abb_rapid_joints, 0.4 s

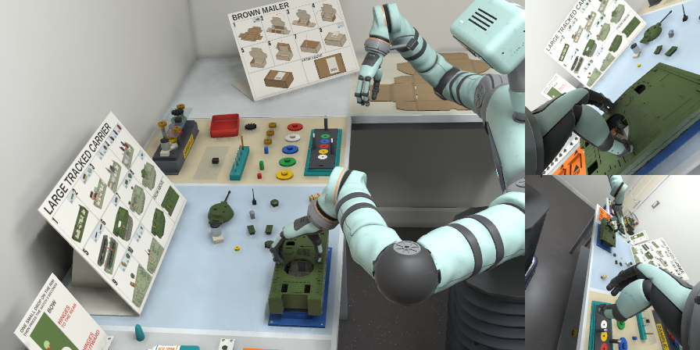R joints 27 70 33 119 153 -130 30, 390 -351 202, 0 0 -100, 53 85 0, 26, tips 12 20 104, 18 59 105, 4 59 106. L joints 92 67 -74 123 82 -91 110, 529 149 84, 1 0 -100, -100 0 -1, 61, tips 12 -2 104, 18 -78 105, 3 -76 104. Torso joints 148. Base. Camera 384 1183 919, 17 -84 -52, -99 -14 -9
T_ROB_R: MoveAbsJ [27.2,69.6,32.5,119.0,153.3,-129.9,30.3], vmax, fine, tool0;
T_ROB_R: g_MoveTo 26.0;
T_ROB_R: Set_thumb [12.5,20.4,104.2];
T_ROB_R: Set_index [17.6,59.1,104.9];
T_ROB_R: Set_middle [3.8,58.9,105.6];
T_ROB_L: MoveAbsJ [92.3,67.3,-73.5,123.1,81.8,-91.5,109.7], vmax, fine, tool0;
T_ROB_L: g_MoveTo 61.5;
T_ROB_L: Set_thumb [12.5,-2.5,104.0];
T_ROB_L: Set_index [17.7,-77.5,105.5];
T_ROB_L: Set_middle [3.4,-75.7,104.5];
Set_torso [148.4];
Set_base [0.0,0.0,0.0];

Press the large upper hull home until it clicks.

T_ROB_R: MoveAbsJ [27.5,70.0,32.4,118.8,153.5,-129.8,30.4], vmax, fine, tool0;
T_ROB_R: g_MoveTo 26.3;
T_ROB_R: Set_thumb [12.4,20.1,104.2];
T_ROB_R: Set_index [17.5,58.5,104.7];
T_ROB_R: Set_middle [3.8,59.4,104.8];
T_ROB_L: MoveAbsJ [92.1,67.3,-73.7,123.4,81.5,-91.5,109.9], vmax, fine, tool0;
T_ROB_L: g_MoveTo 71.8;
T_ROB_L: Set_thumb [13.5,4.6,104.0];
T_ROB_L: Set_index [17.5,-78.2,105.4];
T_ROB_L: Set_middle [4.3,-81.2,106.0];
Set_torso [147.2];
